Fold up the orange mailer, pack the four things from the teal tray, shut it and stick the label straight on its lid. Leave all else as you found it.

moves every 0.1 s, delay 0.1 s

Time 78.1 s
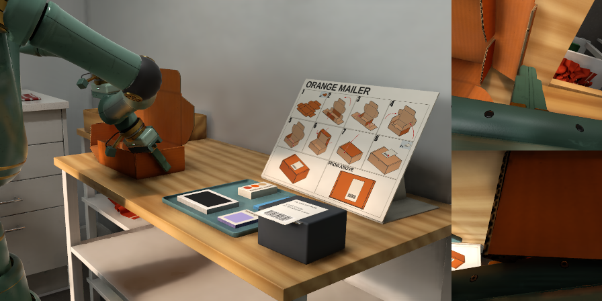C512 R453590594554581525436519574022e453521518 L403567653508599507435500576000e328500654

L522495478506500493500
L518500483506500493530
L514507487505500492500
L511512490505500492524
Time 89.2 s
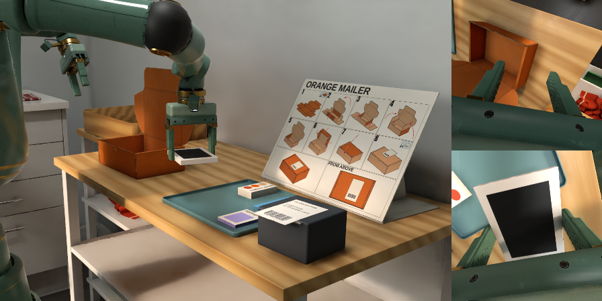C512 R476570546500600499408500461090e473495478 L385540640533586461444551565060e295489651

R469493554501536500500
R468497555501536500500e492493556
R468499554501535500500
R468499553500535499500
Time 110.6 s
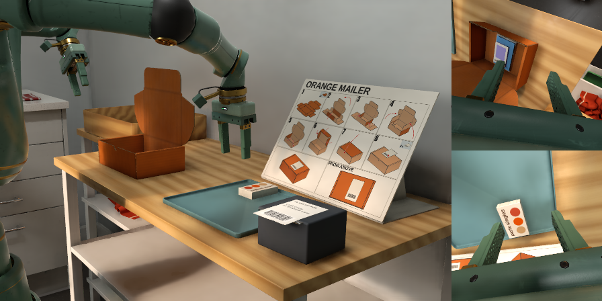C512 R506570547506600505437500577068e473492482 L385540640533586461444551565060e295489651

R504500499
R500499501
hold
hold
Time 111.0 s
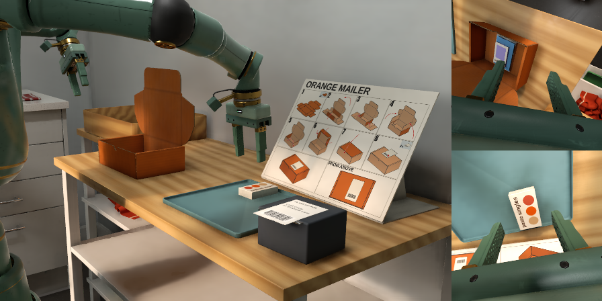C512 R511570545507600505437500578068e473493482 L385540640533586461444551565060e295489651

hold
hold
R499498501
hold
hold
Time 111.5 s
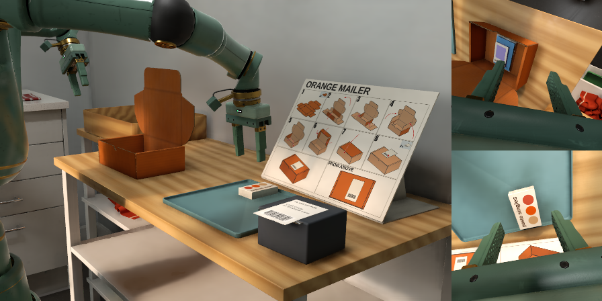C512 R511570546507600506437500578068e473492482 L385540640533586461444551565060e295489651

R499499500
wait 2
R507519502500499500500
R514539505
R513547506500499500500
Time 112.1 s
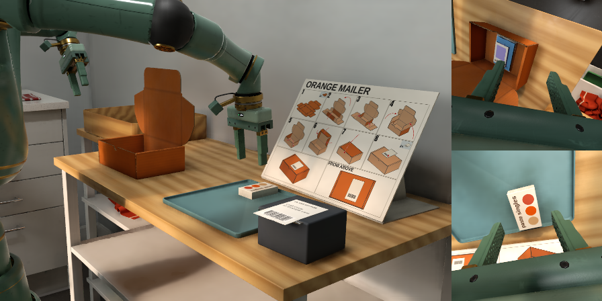C512 R512572546507600506437500577068e473494484 L385539640533586461444551565060e295489651

R510543504500499500500
R505532502
R502523500
R500512500
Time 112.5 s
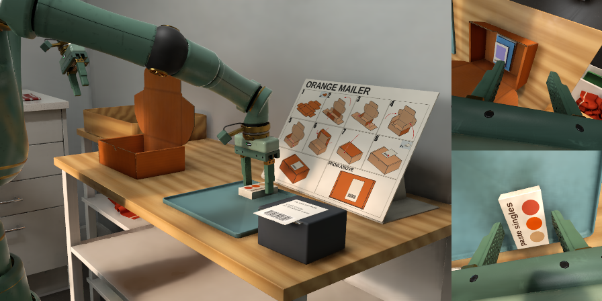C512 R516591548506600505436500577068e469506495 L385540640533586461444550565060e295489651

R500504500500500499495
hold
hold
R500500499500500500495
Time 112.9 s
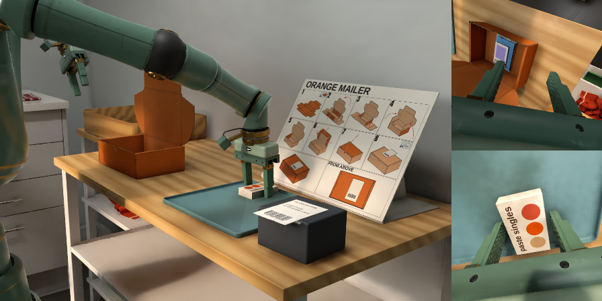C512 R516593548507600505436500576063e468508497 L385540640533586461444551565060e295489651

hold
R500500499500500500495
hold
R500500500500500500495
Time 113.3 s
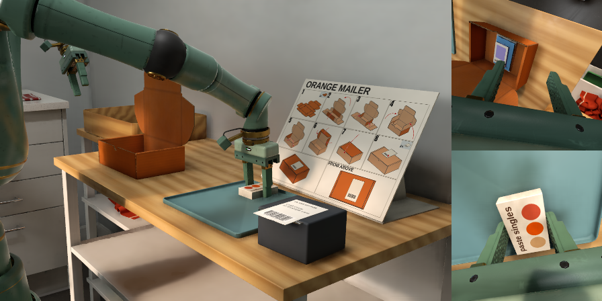C512 R516593548506600506436500576053e468508497 L385540640533586461444551565060e295489651

hold
R499500500500500500495
hold
hold
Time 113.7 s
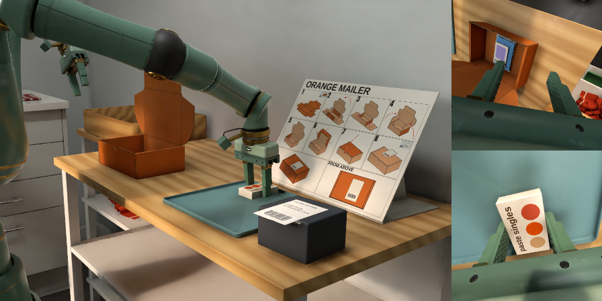C512 R516593548506600506436500576049e468508497 L385540640533586461444551565060e295489651

R500498500
R500488500
R500475500
R500463499e509475484
R499459499
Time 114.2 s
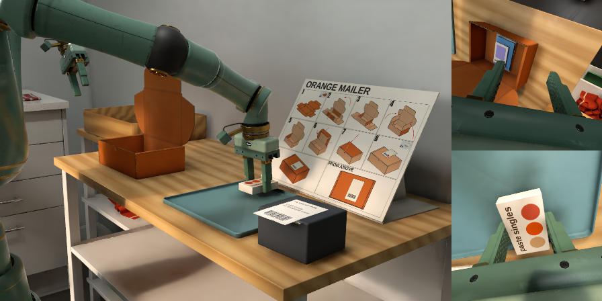C512 R516588548507600506436500576049e469505494 L385540640533586461444551565060e295489651

R499471500
hold
hold
hold
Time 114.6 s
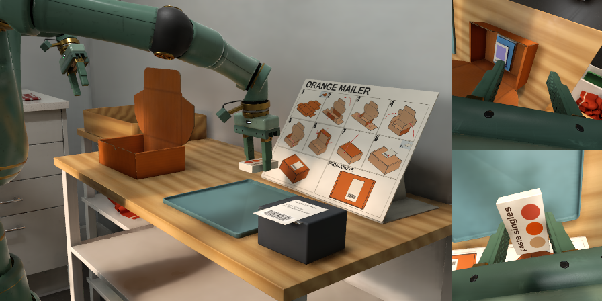C512 R516577548507600505436500576049e472498490 L385540640533586461444551565060e295489651

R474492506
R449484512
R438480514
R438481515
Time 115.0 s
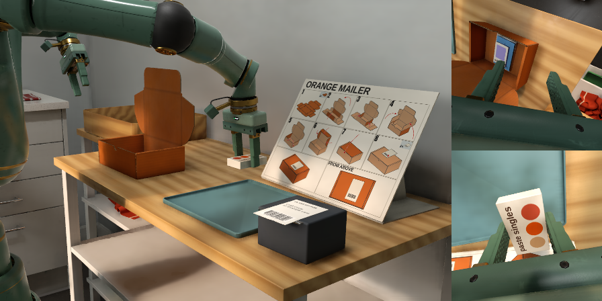C512 R509575550507600506436500576049e473494485 L385540640533586461444551565060e295489651

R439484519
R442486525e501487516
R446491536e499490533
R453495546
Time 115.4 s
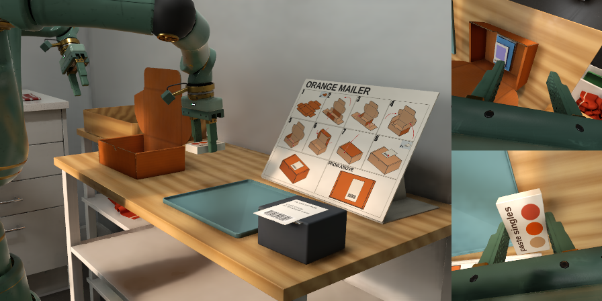C512 R481567558508600506435500576049e473489485 L385540640533586461444551565060e295489651

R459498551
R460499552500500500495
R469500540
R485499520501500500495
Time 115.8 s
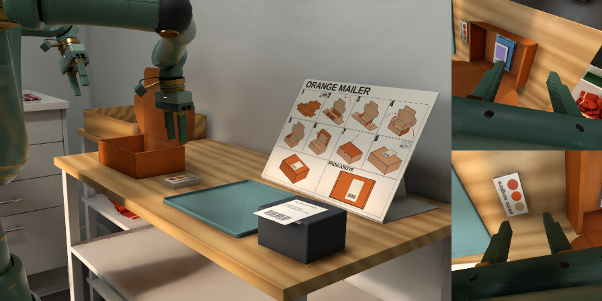C512 R464566575507600505436501577045e469488507 L385540640533586461444550565060e295489651

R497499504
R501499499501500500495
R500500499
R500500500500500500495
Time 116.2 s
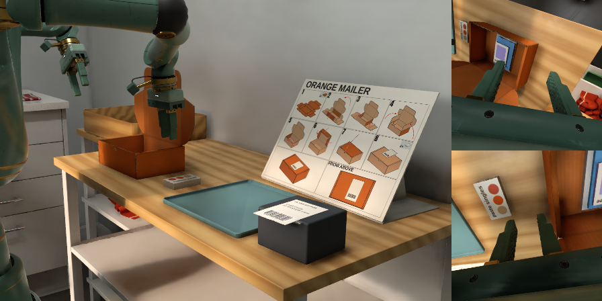C512 R458566583507600506436500577030e467488512 L385540640533586461444550565060e295489651

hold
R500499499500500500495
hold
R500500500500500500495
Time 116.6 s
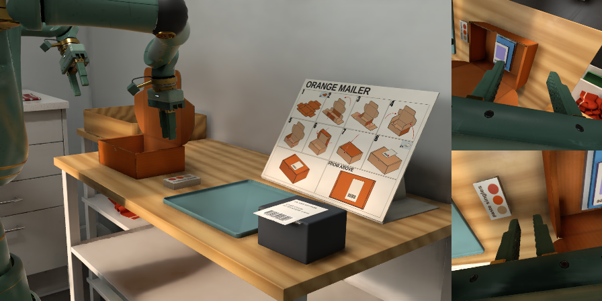C512 R458566583507600506436500577020e467488512 L385540640533586461444551565060e295489651

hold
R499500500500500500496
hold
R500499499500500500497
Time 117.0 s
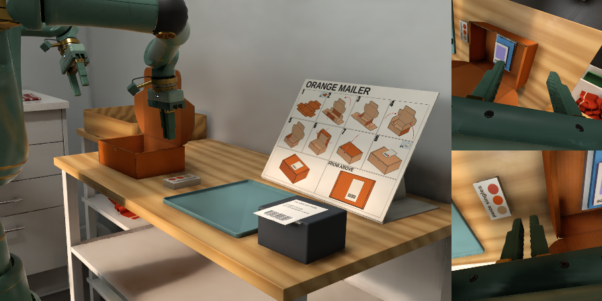C512 R458566583507600505436500577011e467488512 L385540640533586461444551565060e295489651

hold
R503502494500500501540
R514509479498499503540
R522518466496498504540
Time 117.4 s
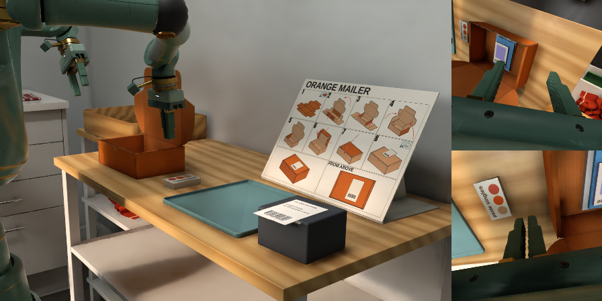C512 R458566582506600505436500577020e468489511 L385540640533586461444551565060e295489651

R522531466496499505523
R516542475497499504500
R509547486
R503544495
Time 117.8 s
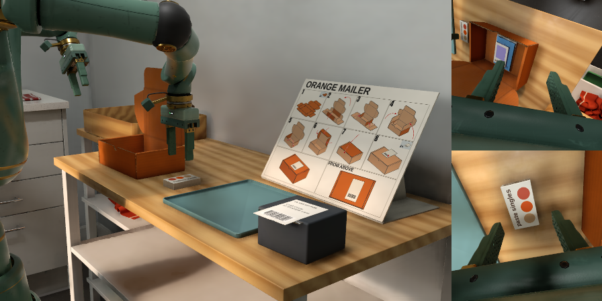C512 R467579570500600500434500575068e470496502 L385540640533586461444551565060e295489651

R500534499
R500522500
R499510500
R499503500500500499495
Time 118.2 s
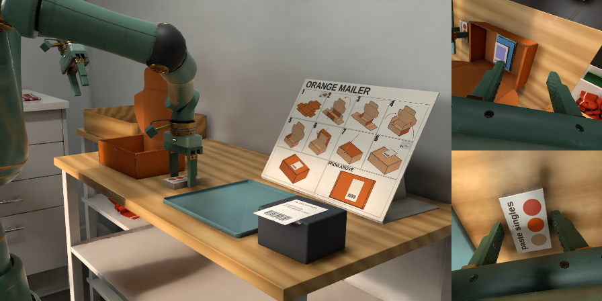C512 R468593569500600500434500575068e467505504 L385540640533586461444551565060e295489651

R499500500500500500500
R500501500500500500495
hold
R500500499500500500495
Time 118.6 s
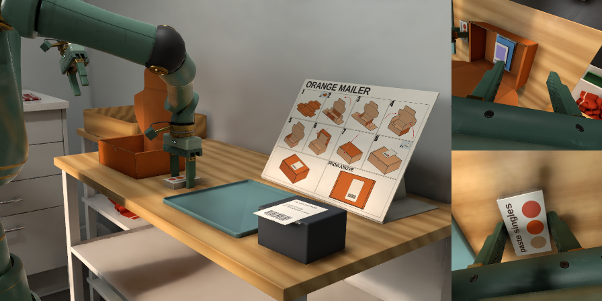C512 R468594569500600500434500575058e467506504 L385540640533586461444551565060e295489651

hold
R500500500500500500495
hold
R500501500500500500495
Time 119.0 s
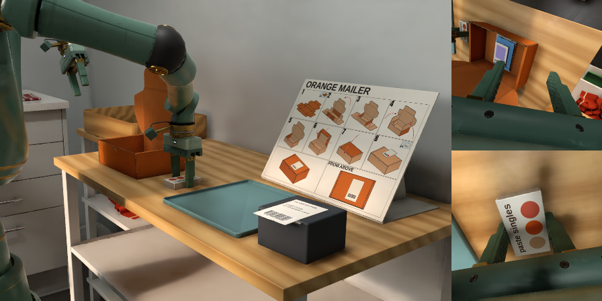C512 R468594569500600500434500575049e467506504 L385540640533586461444551565060e295489651

hold
R500496500
R500483500
R500467500
R499455500
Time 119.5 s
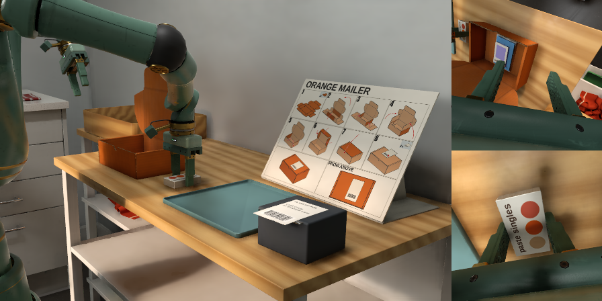C512 R468593569500600500434500575049e468504503 L385540640533586461444551565060e295489651

R499456500
R499472500e504481498
Re501491501
hold
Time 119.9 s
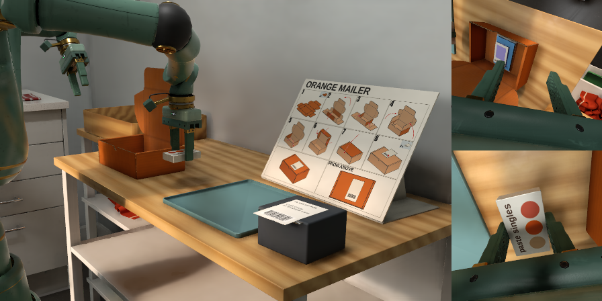C512 R468576569500600500434500575049e470495500 L385540640533586461444551565060e295489651

hold
hold
R490481511500501500500
R478465524
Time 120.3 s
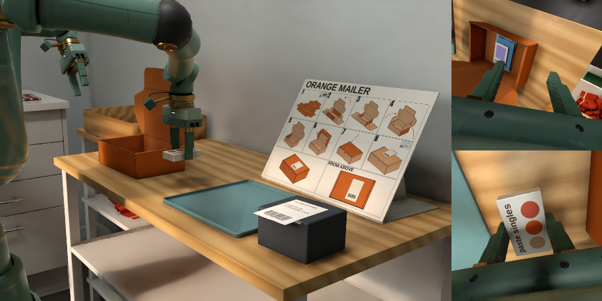C512 R468576569500600500434500575049e470494501 L385540640533586461444551565060e295489651

R468472541
R462490553500501500500
R460499560
R460500560
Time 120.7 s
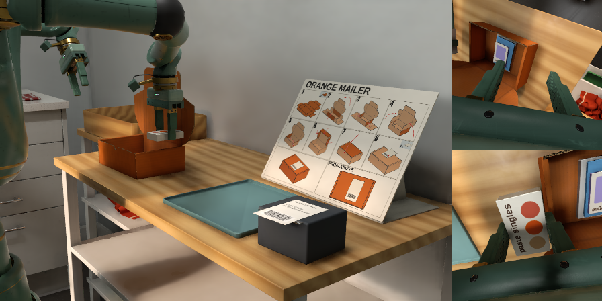C512 R453566587500600499435501576049e466489515 L385540640533586461444550565060e295489651

R459501559
R461507556502501499500
R472528541
R485547523
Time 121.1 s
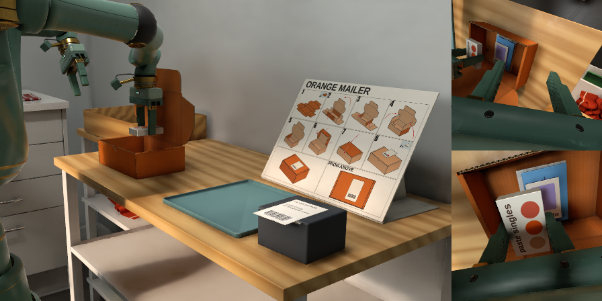C512 R436569610500600499436500577049e448493539 L385540640533586461444550565060e295489651

R496547508
R500535502
R501519499
R500507499500500499514
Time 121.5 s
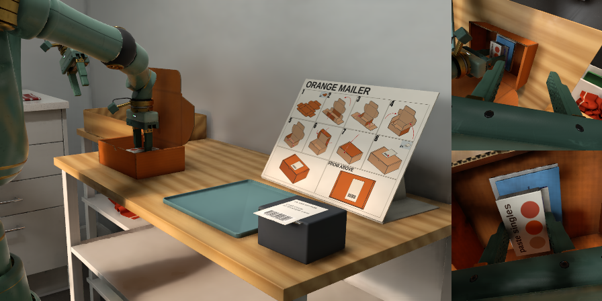C512 R434586614499600500436500577049e434506545 L385540640533586461444550565060e295489651

hold
hold
hold
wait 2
R501477500e512483498
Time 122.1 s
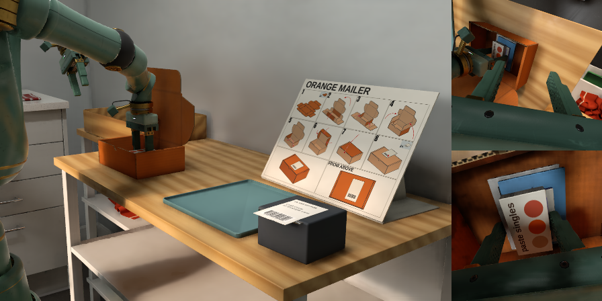C512 R434586614500600500436500577063e434507545 L385540640533586461444551565060e295489651

R501454499500499500500e524468493
R505445493502492500500e533463485
R510449485504485500495 L503497499501500500500
R517458475506476500500 L518485497504500503500
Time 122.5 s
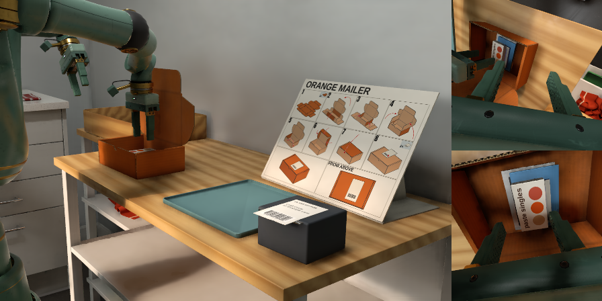C512 R435572613501600502433499574063e443496542 L385540640533586461444551565060e295489651

R522468468507469500493 L534472496507500506500
R526476463508466500500 L544465495509501508500
R527479461509465499493 L546465494510501508500
R526480461509465499500 L546468493511500507500
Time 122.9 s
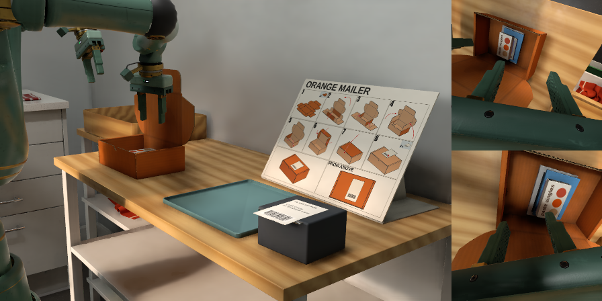C512 R445556599498599514407493535044e461489524 L399528639524592470440539570060e311488655

R526480462509465499493 L547471492510500507500
R529478467509465499500 L550478490510500507500
R533476475509466499497 L553485488510501507500
R536473492509466499500 L554492485510501507500
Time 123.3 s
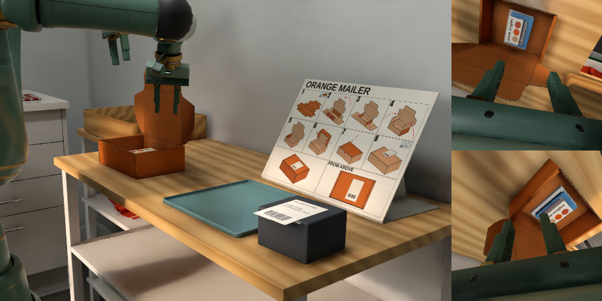C512 R456549586491597524401493490037e471490501 L417518637515597481437524574060e339479654

R536474509509467499500 L553498484510500507500
R532486524508470499500 L554503484510500507500
R526501530506477499500 L550504485509500506500
R515505521503487499500 L531503489506500503500
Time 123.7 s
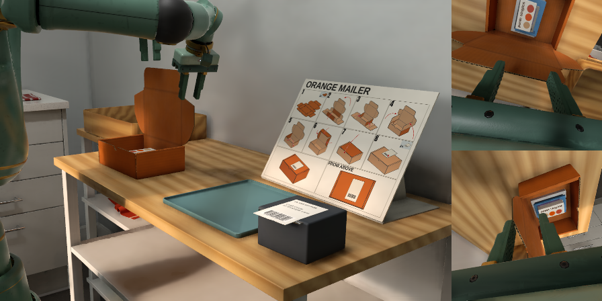C512 R472540590477593529419498442034e471491501 L443516630501600496436504577060e368472640

R505502508 L511501495
L500500500
hold
hold
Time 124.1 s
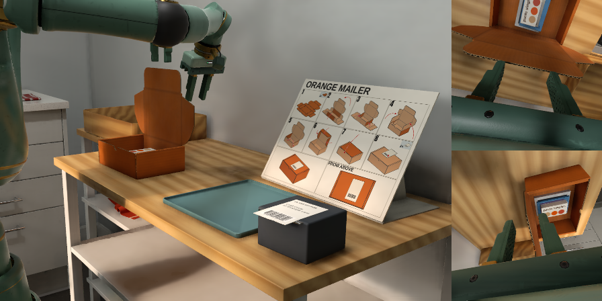C512 R474541594475593528423499436034e468493508 L448517628500600500436500577060e377472632

hold
hold
L498505500501501500500
R499499500 L498510500
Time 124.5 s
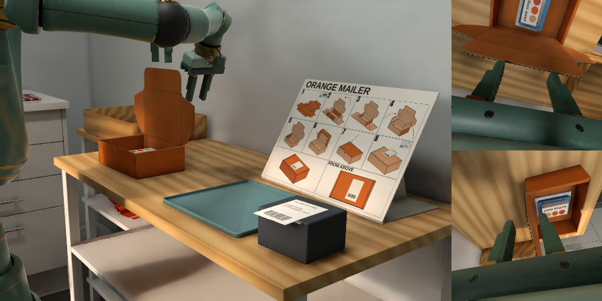C512 R475541594476593528423500436034e468493508 L449517628500600500436500577060e377472632

L499512500
L498509499
L492506494
L485504489
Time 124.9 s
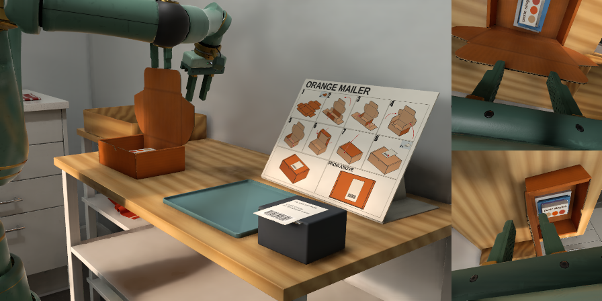C512 R475541594476593528423500436034e468493508 L448522628500600501436500577060e376474633

L482505487
L483506488
L484509488
L484511489
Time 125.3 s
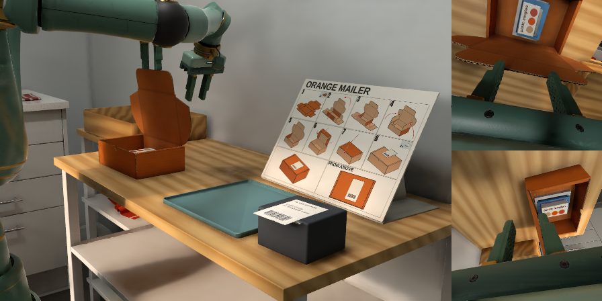C512 R474541594476593529423500436034e468493508 L442522623501600501436500577060e371474637

L485516489
L487521491
L490528493
L494532497
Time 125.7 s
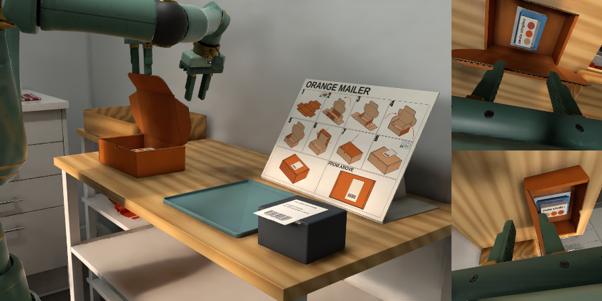C512 R474541594476593529423500436034e468493508 L435526618501600501436500577060e367475640

L497531499
L500528501
L502526503
L505525505
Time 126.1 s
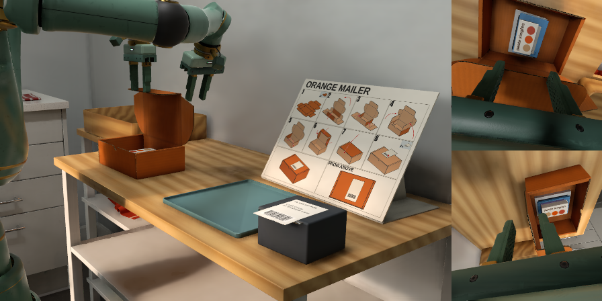C512 R474541594476593529423500436034e468493508 L435539617500600500436500577060e367482641

L507523507500500500500
L508519507
L505511505
L501503501
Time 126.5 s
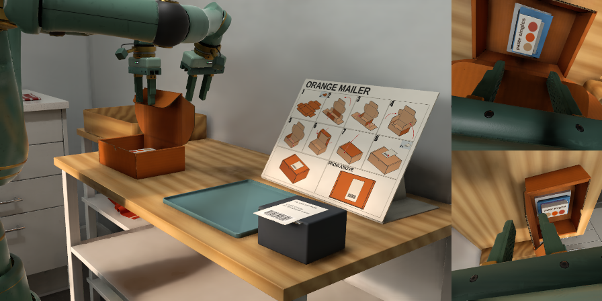C512 R475541594476593528423500436034e468493508 L438547620500600500436500577060e368488640

L495490496
L490477493
L492467494
L495462499500501500497
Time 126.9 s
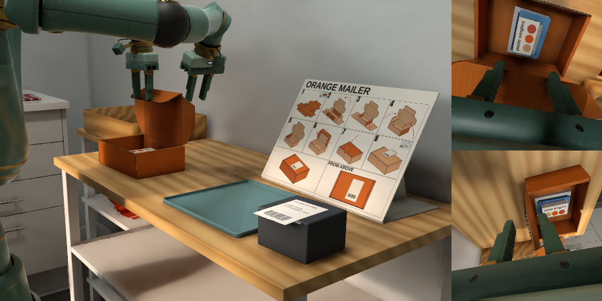C512 R475541594476593528423500436034e468493508 L436543618500600501436500577060e367485641

L491463512499506499500
L483468524499514497497
L481478532499523494500e467505520
L483488536499530492495
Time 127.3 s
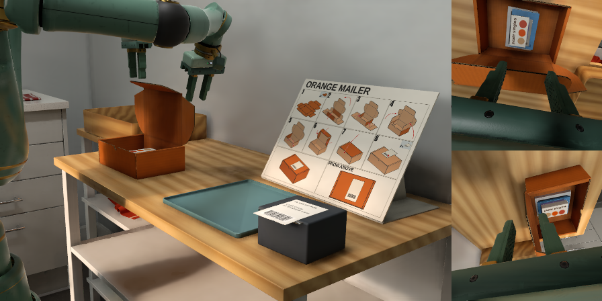C512 R475541594476593529423500436034e468493508 L432528623503600500444502583054e361477645

L485495537499533491500
L486497537499534491496
L486498537499534491500
L486498537499534491496
